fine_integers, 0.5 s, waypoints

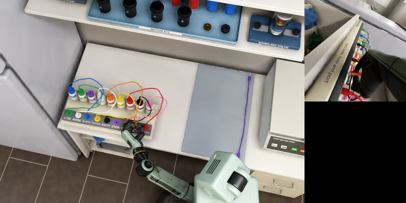R 456 359 842, 95 -26 -20, 29 95 14, 0, tips 18 40 129, 25 65 130, 8 54 76, -13 51 67. Base. Camera -177 210 2530, 41 4 -91, 6 -100 -2
45646,35853,84233,3559,17352,-901,0,1797,4044,12913,2528,6490,12974,803,5382,7585,-1340,5147,6709,0,0,0

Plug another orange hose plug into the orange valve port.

45754,36134,84266,3554,17338,-903,0,2602,6861,11256,3045,4052,11211,806,5301,7654,-1338,5100,6707,0,-4,2
